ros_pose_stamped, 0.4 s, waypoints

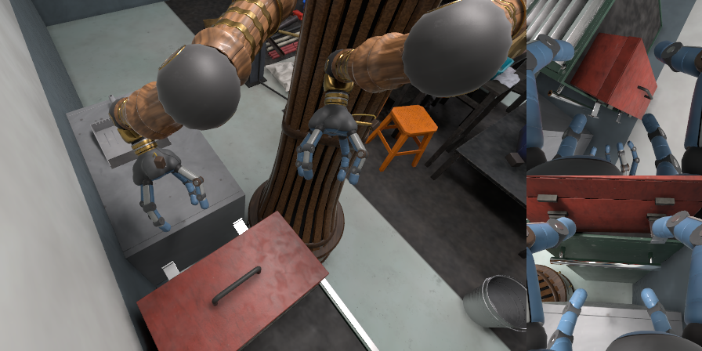R 516 -398 1118, 52 57 -64, 24 -81 -53, 131, tips 0 -75 179, 75 0 179, 0 75 179, -76 0 178. L 365 -35 1212, 78 8 -61, 36 75 56, 135, tips 0 77 179, 77 0 179, 0 -77 179, -77 0 179. Camera 822 -161 1821, -56 -5 -83, -19 98 7
right_pose: {position: {x: 0.5157, y: -0.3982, z: 1.1183}, orientation: {x: -0.905, y: -0.031, z: -0.297, w: 0.303}}
right_gripper: {position: 0.1308}
right_thumb: {thumb_x: 0.0000, thumb_y: -0.0755, thumb_z: 0.1788}
right_index: {index_x: 0.0750, index_y: -0.0003, index_z: 0.1787}
right_middle: {middle_x: 0.0000, middle_y: 0.0749, middle_z: 0.1787}
right_ring: {ring_x: -0.0755, ring_y: 0.0000, ring_z: 0.1783}
left_pose: {position: {x: 0.3654, y: -0.0348, z: 1.2125}, orientation: {x: 0.302, y: 0.846, z: 0.187, w: 0.397}}
left_gripper: {position: 0.1350}
left_thumb: {thumb_x: 0.0000, thumb_y: 0.0774, thumb_z: 0.1787}
left_index: {index_x: 0.0774, index_y: 0.0000, index_z: 0.1785}
left_middle: {middle_x: -0.0002, middle_y: -0.0772, middle_z: 0.1786}
left_ring: {ring_x: -0.0773, ring_y: 0.0000, ring_z: 0.1788}

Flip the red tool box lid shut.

finished: true
